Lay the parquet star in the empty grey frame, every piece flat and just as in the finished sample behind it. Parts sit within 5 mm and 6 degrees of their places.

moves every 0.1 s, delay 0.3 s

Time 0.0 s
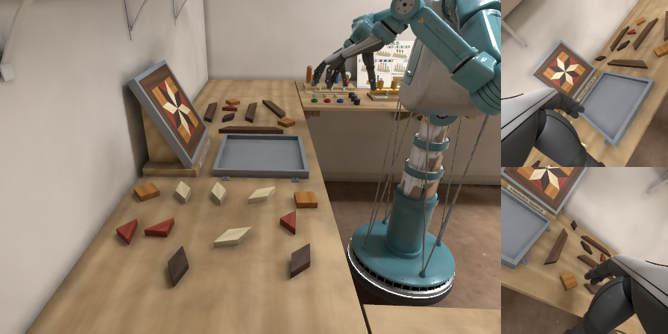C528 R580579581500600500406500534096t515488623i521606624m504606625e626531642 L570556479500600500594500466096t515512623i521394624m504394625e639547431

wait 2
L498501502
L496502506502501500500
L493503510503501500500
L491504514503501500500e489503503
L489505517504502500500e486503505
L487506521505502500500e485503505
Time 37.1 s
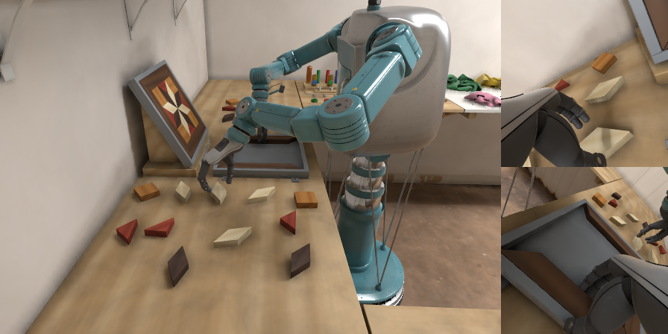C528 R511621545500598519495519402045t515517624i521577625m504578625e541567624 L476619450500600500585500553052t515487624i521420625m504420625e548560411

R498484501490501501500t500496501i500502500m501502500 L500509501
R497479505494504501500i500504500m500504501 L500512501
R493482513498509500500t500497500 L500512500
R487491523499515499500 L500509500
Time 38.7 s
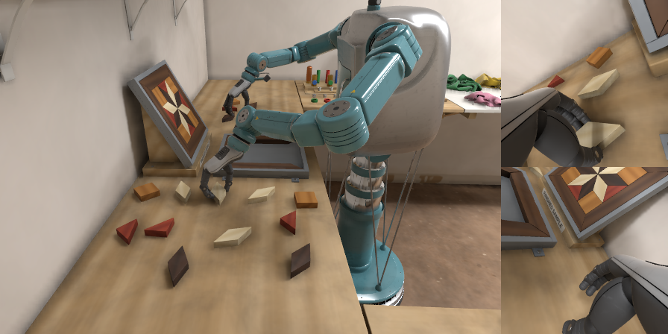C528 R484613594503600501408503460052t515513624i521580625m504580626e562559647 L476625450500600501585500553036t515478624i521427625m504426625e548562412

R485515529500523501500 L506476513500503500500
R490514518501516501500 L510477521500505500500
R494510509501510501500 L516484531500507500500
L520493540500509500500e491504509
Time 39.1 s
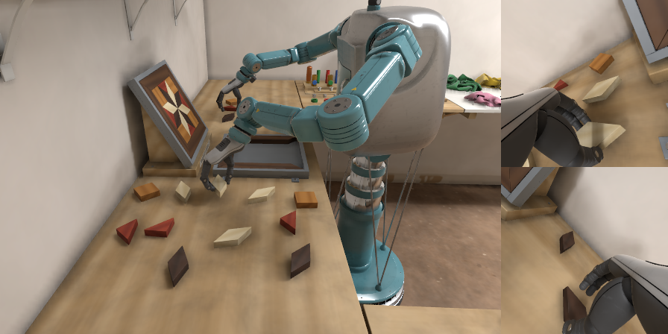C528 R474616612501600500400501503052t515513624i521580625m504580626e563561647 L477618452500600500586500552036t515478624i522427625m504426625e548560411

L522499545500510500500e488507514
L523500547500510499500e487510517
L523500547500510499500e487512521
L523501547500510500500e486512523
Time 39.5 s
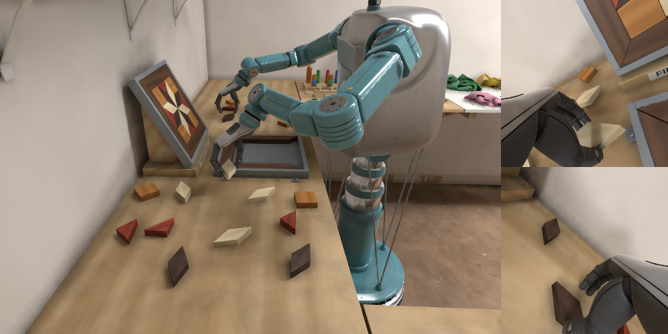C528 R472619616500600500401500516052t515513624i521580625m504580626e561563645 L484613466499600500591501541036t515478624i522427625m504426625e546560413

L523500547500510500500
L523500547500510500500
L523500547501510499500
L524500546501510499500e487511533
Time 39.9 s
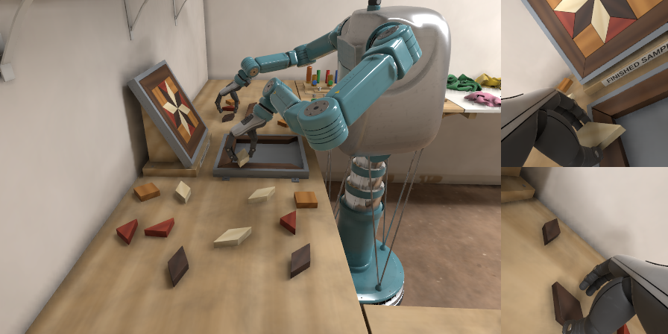C528 R472619616500600500401500515052t515513624i521580625m504580626e561563645 L494613486500600500596501528036t515478624i522427625m504426625e540564421

L523500546500510500500e487509535
L523500547500510500500e488509538
L521502543500510500500
L518505536500509500500
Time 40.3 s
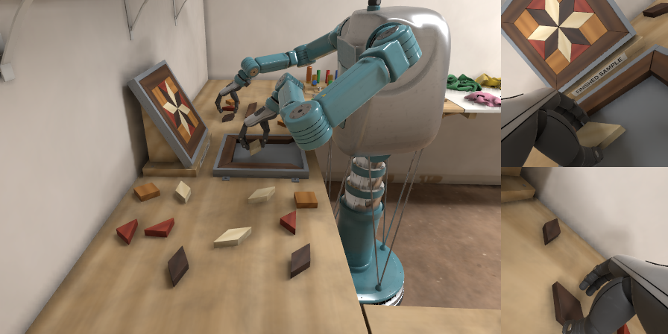C528 R472619616500600500401500515052t515513624i521580625m504580626e561563645 L504613506500600500599500513036t515478624i522427625m504426625e534570434

R500500500 L514508527501507500500
L509510517501505500500
L505509509500503500500
hold
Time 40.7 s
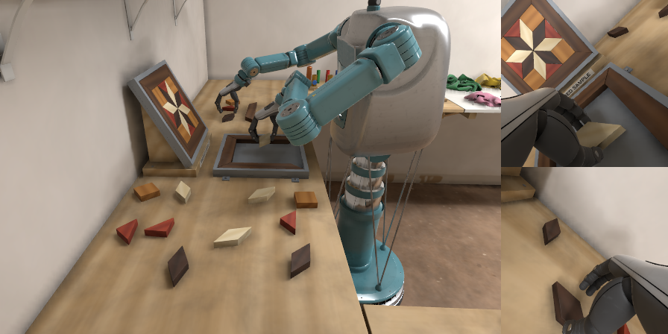C528 R472619616500600500401500515052t515513624i521580625m504580626e561563645 L513614523500600500600500499036t515478624i522427625m504426625e530574449

L500501501
hold
hold
L500501499501500499500
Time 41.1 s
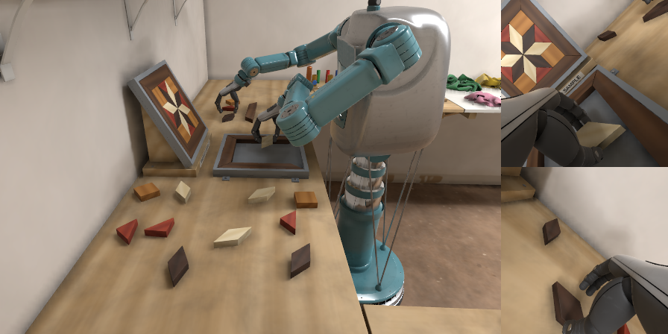C528 R472619616500600500401500515052t515513624i521580625m504580626e561563645 L514617527500600500600500496036t515478624i522427625m504426625e531576453

L500503499
L500505500
L500507500
L501510500
L501513500e502502500
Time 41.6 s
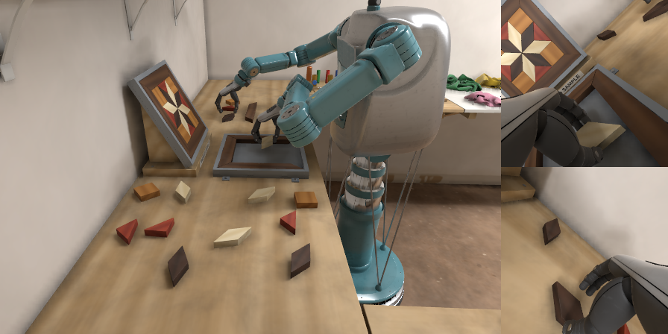C528 R472619616500600500401500515052t515513624i521580625m504580626e561563645 L514618526501600501600499496036t515478624i522427625m504426625e531576452

L500510500
L499505500
hold
L500501500
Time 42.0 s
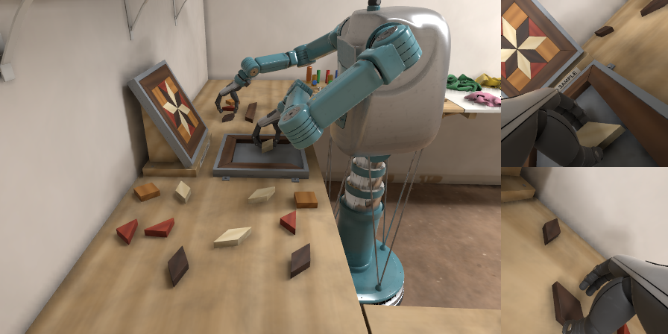C528 R472619616500600500401500515052t515513624i521580625m504580626e561563645 L515623526501600501600499496036t515478624i522427625m504426625e532577452

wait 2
R500504500 Lt500494499i500504500m500502500
R501508500 Lt501500500i500501500m500501500
R501511500 Lt500501500i500499500m500499500
R500512500 Lt500502500i500498500m500498500
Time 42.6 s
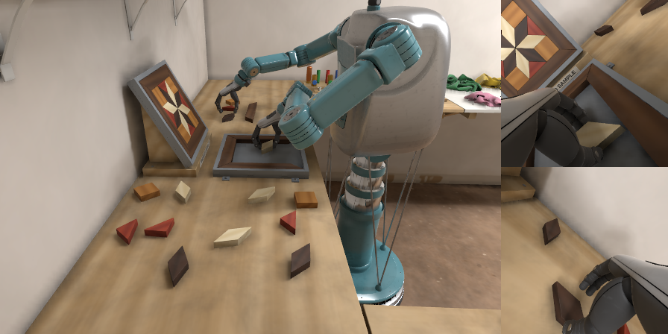C528 R472619616500600500401500515052t515513624i521580625m504580626e561563645 L514623526501600501600499496036t515478624i522427625m504426625e533578452

R500510500 Lt500502500i500498500m500497500
R500508500t500504500i500497500m500497500 L500499500
Rt500506500i500492500m500491500 L500494500t500502500m500500499
Ri500493500m500494500 L500487499t500503500i500498500m500499500
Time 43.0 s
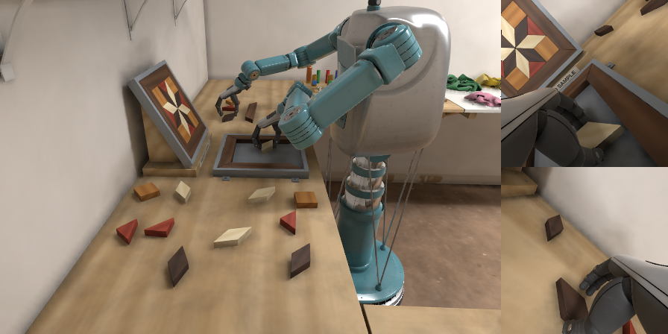C528 R472623616500600500401500515052t515513624i521580625m504580626e562565644 L514623526501600501600499496040t515480624i522426625m504425625e533578452

Rt500504500i500495500m500494500 L499480495t500505500i500496500m500496500
Rt500504500i500496500m500496500 L498477490500501500500t500505500m500496501
Rt500499500i500499500m500499500 L496482480500503500500i499497500
Rt500504499i500497499m500499499 L494489469500504500500e502485465
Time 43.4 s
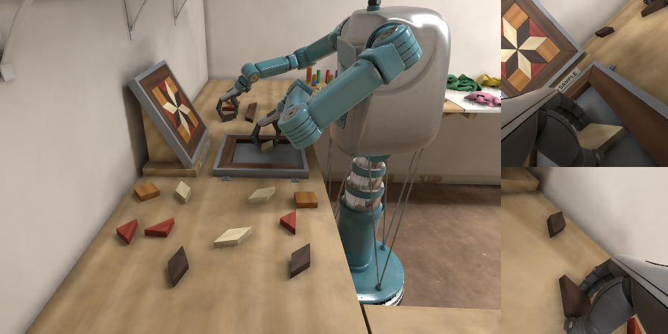C528 R472626616500600500401500515040t515518624i521573625m504574626e562566644 L515621526501600501600499496043t515482624i522424625m504424624e532577452

R500500500t501510499i500494499m500497499 L491495457499505500500e509482451
R500499500t501514498i500492499m500496499 L489499449499506500500e517479442
R500495500m500496499 L489500445500507500500e526476438
R500490499t501513498i500490498m500494499 L489500444500507500500e532474441
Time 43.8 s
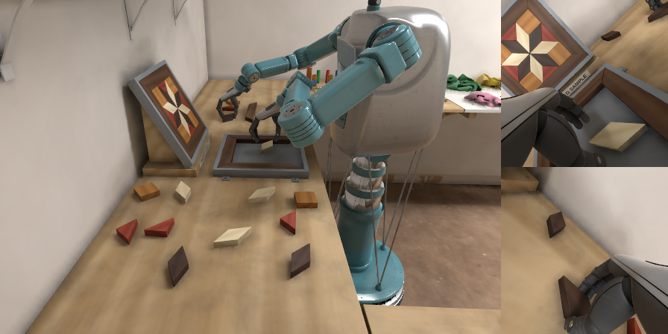C528 R472626616500600500401500515038t515518624i521571625m504572626e562566644 L513613518500600501600500492052t515487624i521420625m504420625e532572443

R501482496500498500500e499490505 L488500445500507500500e536471447
R504477490500497500500m500494498 L488500445500507500500
R507476480500495500500t501514497 L488500444500507500500
R511480469500492500500 L489500444500507500500
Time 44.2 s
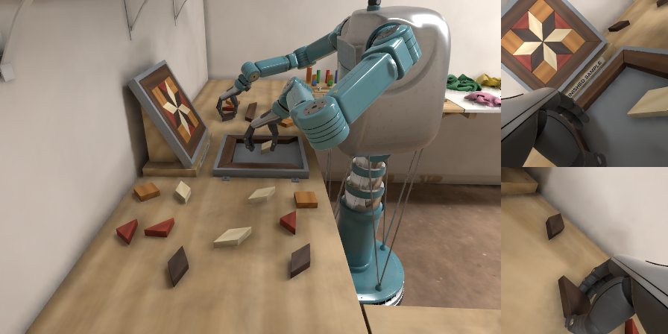C528 R472623616500600500401500515036t515520624i521571626m504571626e562565644 L508613496500600500598500483052t515487624i521420625m504420625e542562418

R515488459500488500500 L489500445500507500500
R518496450500486499500 L488500445500507500500
R520500446500485499500 L488500445500507500500
R519500445500485500500 L488500445500507500500
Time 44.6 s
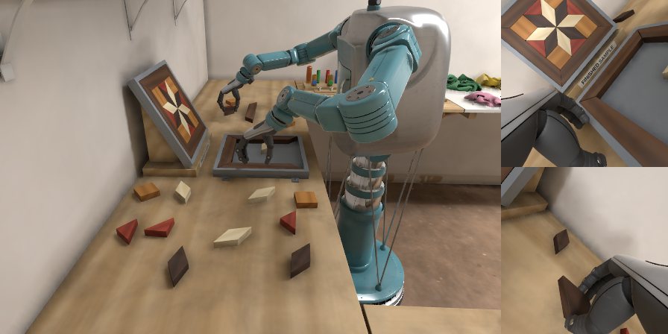C528 R475614608500600500400500507035t515520624i521570626m504570625e561562646 L503613472500600500596500472052t515487624i521420625m504420625e558550400

R519500446499485500500e488507487 L489500445500507500500
R520500446499484500500e486507485 L489500444500507500500
R519500446500484500500e484509482 L488500444500507500500
R519500446500485499500 L488500445499507500500
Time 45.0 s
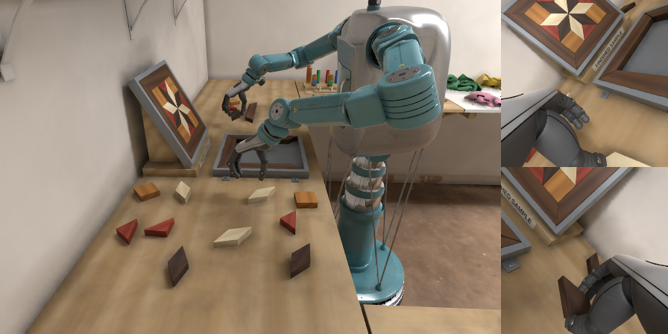C528 R483613586500600501401500486035t515520624i521570626m504570625e558565642 L498613449501600500593500462052t515487624i521420625m504420625e572541393

R519500446500485499500 L489500445499507500500
R520500446500485500500 L490502447500507500500
R520500446499485500500 L490507454500507501500
R519500447499485500500 L492513463500507501500
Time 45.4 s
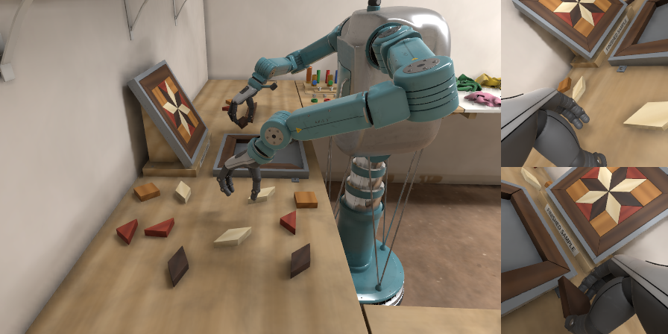C528 R491613562500600500407500464035t515520624i521570626m504570625e551569634 L493613425501600500589500454052t515487624i521420625m504420625e576537392

R516503454500486500500 L495515475500505500500
R513507463500488500500e489504477 L497513484499503500500
R509509475499491500500 L498507493
R506510485499494500500
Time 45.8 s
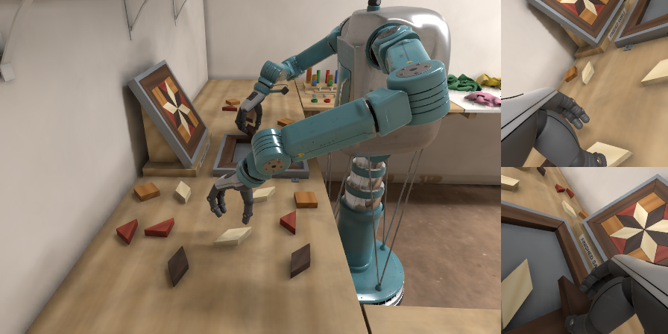C528 R499613539500600500417500444035t515520624i521570626m504570625e545574622 L489616405500600501584500445052t515487624i521420625m504420625e573540393

R503507493 L500500500
R501502498500499500500
R500500500
hold
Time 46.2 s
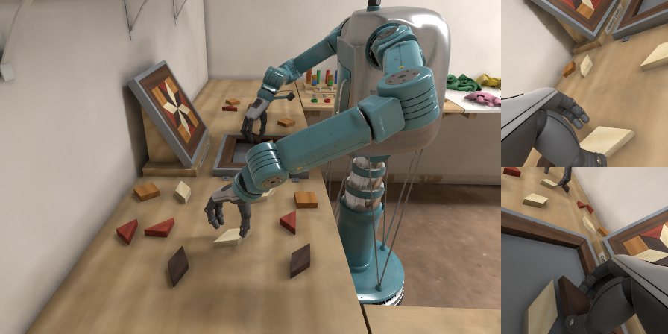C528 R504617528500600500426500433035t515520624i521570626m504570625e542576614 L488619401500600500582500443052t515487624i521420625m504420625e570542394

hold
R499501500499501499500
R498503501499502498500
R498505501
R499507500
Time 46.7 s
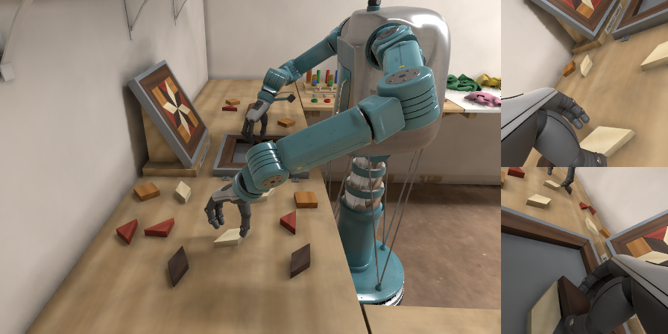C528 R504617527500600500426500432035t515520624i521570626m504570625e542576614 L488619401500600500582500443052t515487624i521420625m504420625e570542394

R500510500
R501512500
R502510500
R502506499500499500500
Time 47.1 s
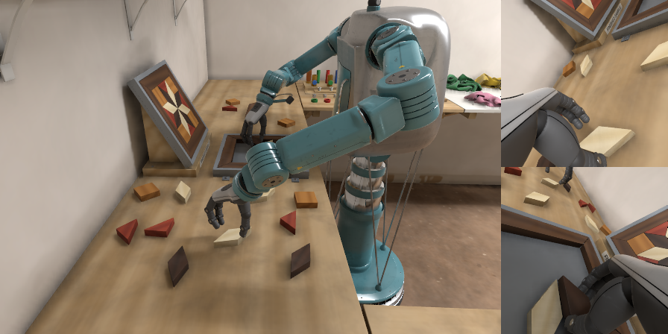C528 R503620527502600499425501434035t515520624i521570626m504570625e542577614 L488619401500600500582500443052t515487624i521420625m504420625e570542394

hold
hold
hold
Rt500507499i499495499m500498500 L500504500
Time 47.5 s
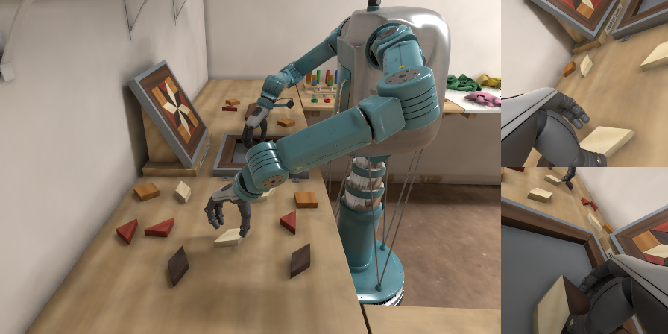C528 R504623527502600499426501433035t515520624i521570626m504570625e543578613 L488619401500600500582500443052t515487624i521420625m504420625e570542394

Rt499500500i500499500m500499500 L501509500501500500500
Rt500499500i500501500m500501500 L501512500
Rt500499500i500502500m500502500 L500512500
Rt500499500i500503500m500503500 L499510500
R500499501t500498500i500503500m500503500 L500508500t500496500i500503500m500503500e497500502
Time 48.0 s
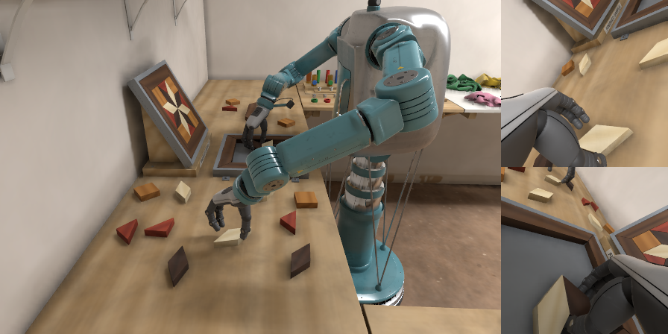C528 R504623527502600499426501433037t515518624i521571626m504571626e543578613 L488622401500600501582500443052t515487624i521420625m504420625e570543394

R500494501t500497500 Lt500491500i500508500m500509500
R500488501t500499500i500503500m500503500 Lt500494500i500510500m500510500
R499480504500503500500t500498500i500505500m500505500 Lt500496500i500505500m500505500
R497476510500506500500 Lt500501500i501500500m501500500
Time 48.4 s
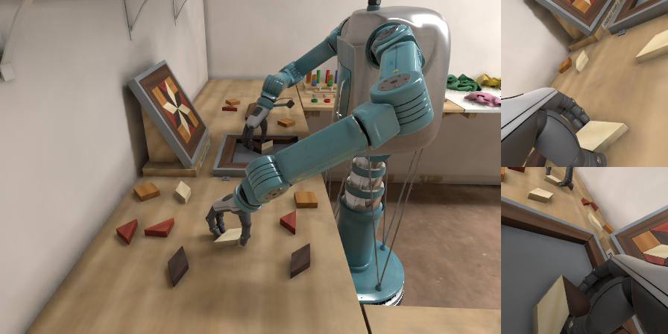C528 R504623527502600499426501433042t515517624i521574626m504574626e544578614 L488626401500600501582500443049t515485624i521422625m504421625e568545395

R495481520500511500500 L500500500t500494499i500502499m500501499
R492490530500517500500 Lt501489498i500505499m500503499
R489497542500524500500 Lt501487498i500508499m500504499
R487499551500528500500e515498526 L500499500
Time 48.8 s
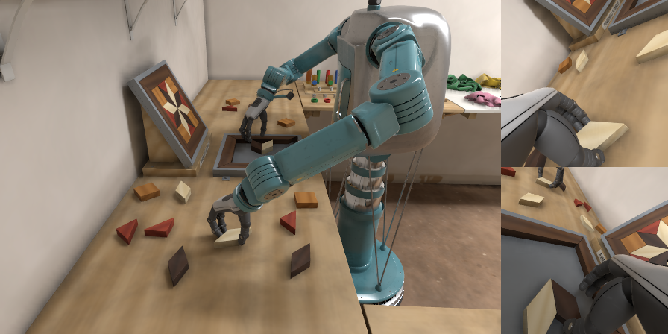C528 R503615530502600499422501438049t515515624i521579626m504579626e543576615 L488626401500600501582500443039t515481625i521427625m504427626e568544395

R486500555500530500500e515497525 L500495500t501488498i500509499m500506499
R485500555501530500500e514497522 L500490501i499509498
R486500555501530500500e514497518 L500482505499502500500t501487498
R486500555501531500500e513496516 L501476512499503500500
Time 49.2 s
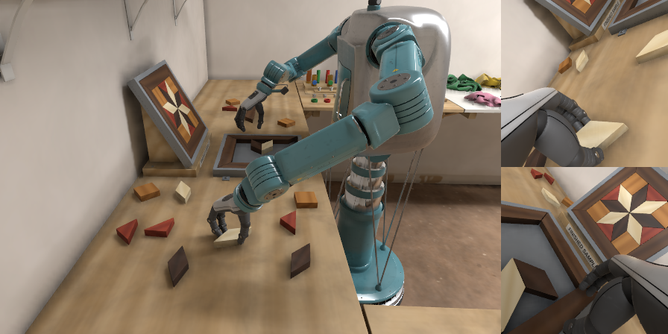C528 R499613549501600498405500469050t515515624i521579626m504579626e547575624 L488625401500600501582500443036t515479624i521428625m504428625e568544395

R486500555501531500500e511496513 L501475524500505500500
R486501555501530500500e508496511 L502480536501508500500
R486501554501530500500 L502488550501512500500
R485500555501530500500 L503496560500514500500
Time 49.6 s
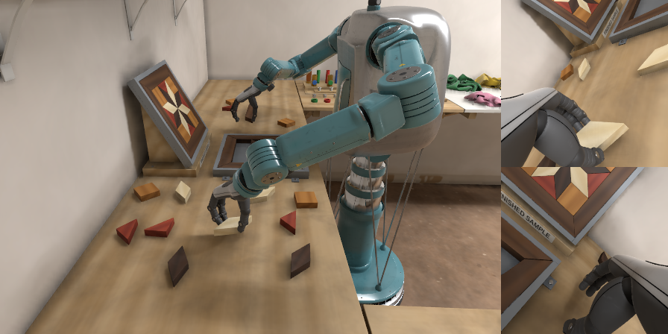C528 R492613572500600498401501514050t515515624i521579626m504579626e554573632 L489617404500600500580500440036t515480624i521429625m504429625e571541394

R485500555501530500500 L504499564500515500500
R486500555501531500500 L504500565500516500500
R486500554501530500500e497495502 L503500565500516500500e478506509
R485500554501530500500e494493500 L503500565501515500500e474506511
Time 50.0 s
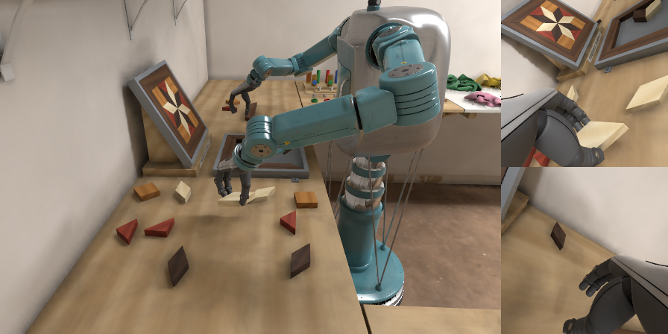C528 R486613596500600499417501556050t515515624i521579626m504579626e557572636 L490613426500600500569500427036t515480625i521429625m504429625e570540394

R485500555501530500500 L503500565501515500500
R486499554501530500500 L504500565500515500500
R486500554501530500500 L504500564500515500500
R485501553501530500500 L504500564501515500500e464510526
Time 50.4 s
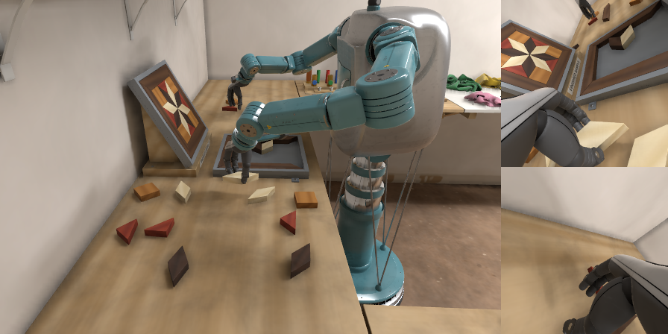C528 R480613620500600499450501586050t515515624i521579626m504579626e556570637 L491613454500600500550500414036t515480625i521429625m504429625e562543397

R487507547501528500500 L504500565501515500500e463508530
R490513537501524501500 L504500565500515500500
R493514525501518501500 L504499565500515500500t500486497
R495512516501512500500 L504500563500515500500
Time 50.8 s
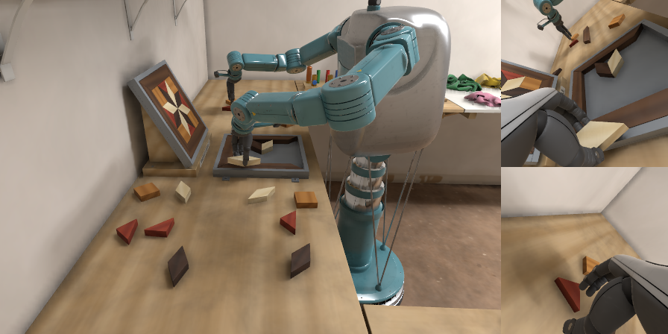C528 R474614642501600499492501600050t515515624i521579626m504579626e550568633 L493613482500600500530500405036t515480625i521429625m504429625e548547406

R497507507500506500500 L503503555501514500500
R499503502 L503506544501512500500e479507536
L502509530500509500500
L501510518500506500500
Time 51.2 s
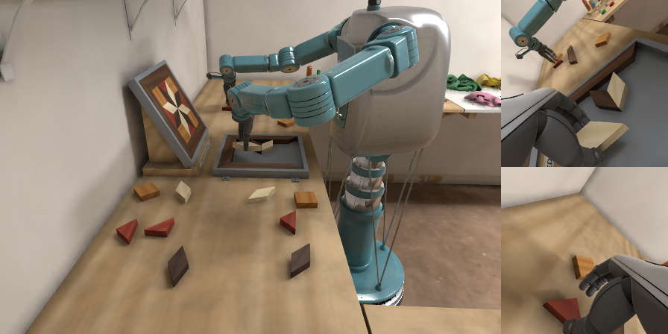C528 R472619652501600500517500599050t515515624i521579626m504579626e541565626 L495613509500600500508500400036t515479624i521429625m504429625e532552423

L500507508
hold
L500500500
hold
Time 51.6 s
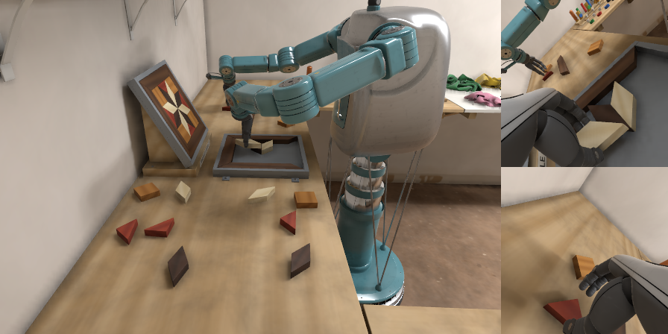C528 R472619653500600499517500599050t515515624i521579626m504579626e541565625 L496617520500600500496500400036t515479624i521429625m504429625e526555435

hold
L500501499501501500500
L500503499
L500505499
L500507499
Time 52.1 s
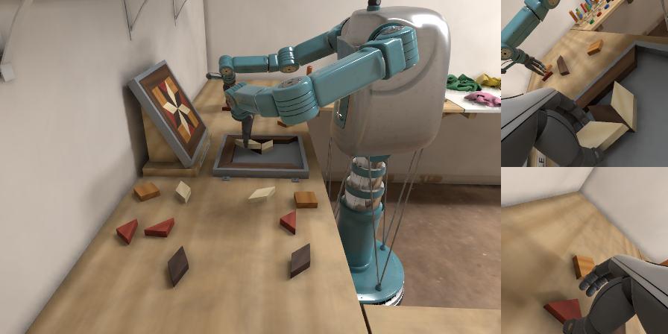C528 R472619652500600500517500599050t515515624i521579626m504579626e541565625 L495617521500600500496500400036t515479624i521429625m504429625e526555436

L500510500
L500512500
L500510501
L501506502
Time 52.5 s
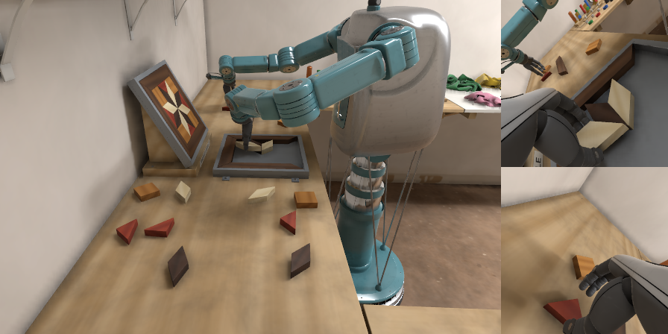C528 R472619652500600500517500599050t515515624i521579626m504579626e541565625 L496620520500600501495501400036t515479624i521429625m504429625e526557436

hold
hold
hold
R500503500501500500500 Lt500493499i500504499m500502499
